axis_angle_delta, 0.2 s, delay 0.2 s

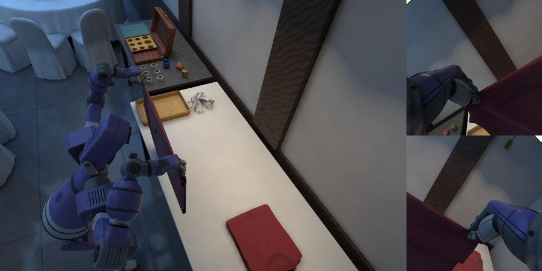R 426 -238 496, 49 0 -87, 87 -1 49, 0, tips 16 37 125, 22 51 126, 9 53 126, -12 47 122. L 429 377 496, 48 0 -88, -88 1 -48, 0, tips 16 -38 125, 21 -53 126, 7 -53 126, -13 -48 122. Base. Camera 236 -838 1416, 29 60 -75, 92 -39 4

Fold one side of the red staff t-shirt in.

right position: 3.7 -0.1 -2.0; rotation: -0.12 0.99 0.00 1.7; thumb: 0.5 4.3 -2.5; index: -0.3 -2.7 -1.4; middle: -0.4 -1.4 -0.8; ring: 0.0 0.0 0.0
left position: 3.8 0.1 -2.1; rotation: -0.08 1.00 0.04 1.7; thumb: 0.5 -4.4 -2.6; index: -0.3 2.7 -1.4; middle: -0.2 1.5 -0.8; ring: 0.0 0.1 0.0
base: 0.0 0.0 0.0
